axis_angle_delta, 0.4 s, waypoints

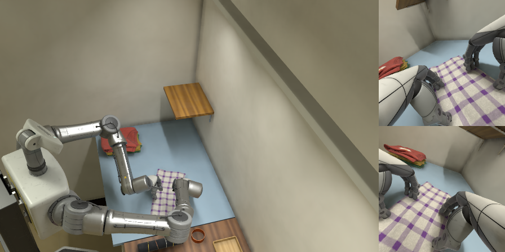R 672 -158 822, -17 17 -97, 65 76 2, 63, tips 12 11 134, 25 91 135, 7 91 135, -11 91 131. L 583 -76 818, 16 -13 -98, -71 -70 -2, 64, tips 12 -11 133, 25 -91 136, 7 -91 135, -12 -91 131. Base. Camera -132 -1042 2435, 50 54 -68, 77 -63 7

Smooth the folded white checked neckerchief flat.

right position: 0.0 0.0 -0.6; rotation: -0.16 -0.95 0.27 0.1; gripper: 6.3; thumb: 0.0 0.0 0.0; index: 0.0 0.0 0.0; middle: 0.0 0.0 0.0; ring: 0.0 0.0 0.0
left position: 0.0 0.0 -0.2; rotation: -0.78 0.62 -0.06 0.4; gripper: 6.4; thumb: 0.0 0.0 0.0; index: 0.0 0.0 0.0; middle: -0.1 -0.1 0.1; ring: 0.0 0.0 0.0
base: 0.0 0.0 0.0
